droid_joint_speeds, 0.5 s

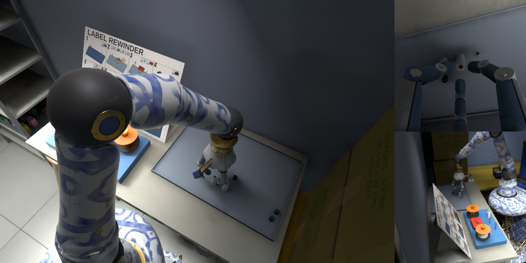R joints 13 17 -29 120 11 45 -72, 358 -230 77, 0 0 -100, 91 41 0, 29, tips 0 -22 147, 20 11 146, -19 11 147. Torso joints 505. Camera -12 -192 756, 61 5 -79, 12 -99 4

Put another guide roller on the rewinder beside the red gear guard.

[0.01, 0.02, 0.01, 0.00, 0.02, -0.02, -0.01, 0.80, 0.000, 0.000, 0.000, 0.000, 0.000, 0.000, 0.000, 0.000, 0.000, 0.000]
